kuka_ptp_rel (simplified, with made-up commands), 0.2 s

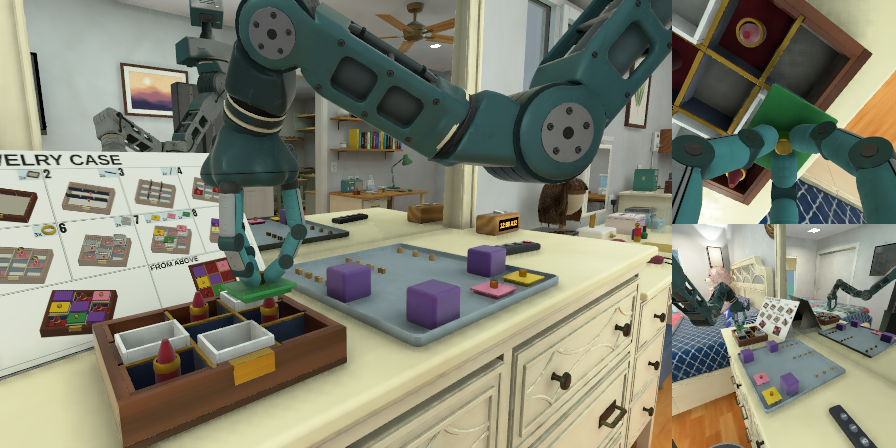R joints -63 34 85 -33 -95 -132, 362 416 125, -1 -1 -100, -100 -8 1, 9, tips 0 -14 152, 12 7 152, -10 6 152. Torso joints 845. Base. Camera -12 586 238, 79 -59 -15, -60 -80 -2

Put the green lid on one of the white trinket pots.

PTP_REL {A1 -0.90, A2 3.02, A3 -7.73, A4 -0.44, A5 2.68, A6 4.16}
GRIP(0.0)
SET_index({index_x 1.3, index_y -1.4, index_z 0.1})
SET_middle({middle_x -1.1, middle_y 0.5, middle_z 0.6})
